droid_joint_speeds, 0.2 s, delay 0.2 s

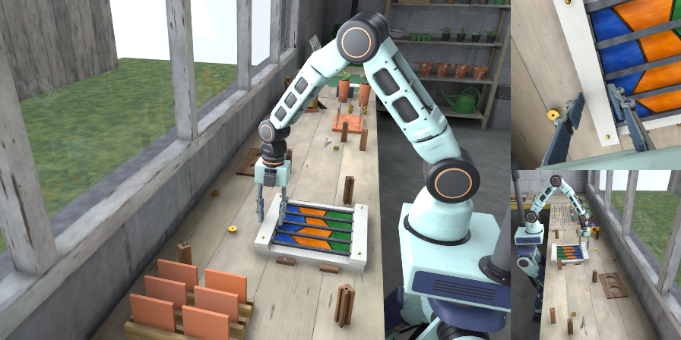R joints 2 34 -17 113 17 35 60, 464 -119 56, 1 0 -100, -100 -1 -1, 49. Torso joints 384. Base. Camera 246 888 708, 23 -87 -43, -96 -26 1

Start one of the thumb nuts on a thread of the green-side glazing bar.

[-0.22, -0.41, -0.13, -0.02, -0.21, 0.41, 0.15, 0.64, 0.000, 0.000, 0.000, 0.00]
